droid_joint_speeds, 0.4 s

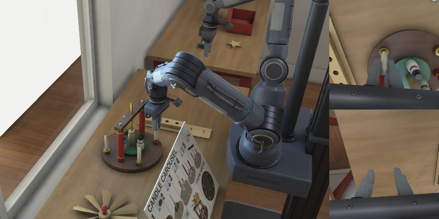R joints -1 5 -19 109 -20 62 -8, 362 -358 1011, 0 0 -100, 1 100 0, 36. L joints 3 50 29 99 -51 56 41, 463 73 869, -1 0 -100, 26 97 0, 13. Torso joints 516. Base. Camera 98 1337 1873, 21 -79 -57, -96 -29 4

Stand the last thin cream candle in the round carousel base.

[0.00, 0.00, 0.00, 0.00, 0.00, 0.00, 0.00, 0.67, -0.01, 0.03, -0.02, 0.00, -0.02, -0.03, 0.02, 0.92, 0.000, 0.000, 0.000, 0.000]
